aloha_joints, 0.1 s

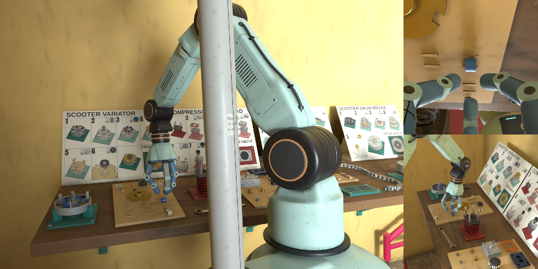R joints -19 26 106 3 53 141, 379 158 57, -24 2 -97, -55 -83 12, 26, tips 0 -21 146, 18 10 146, -18 11 146. Torso joints 254. Base. Camera -444 421 411, 88 -42 -20, -43 -90 1
[-0.325, 0.459, 1.842, 0.055, 0.917, 2.461, 0.18, 0.000, -0.021, 0.146, 0.018, 0.010, 0.146, -0.018, 0.011, 0.146, 0.254, 0.000, 0.000, 0.000]

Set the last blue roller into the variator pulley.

[-0.319, 0.485, 1.845, 0.066, 0.884, 2.481, 0.18, 0.000, -0.021, 0.146, 0.018, 0.009, 0.147, -0.018, 0.011, 0.146, 0.254, 0.000, 0.000, 0.000]
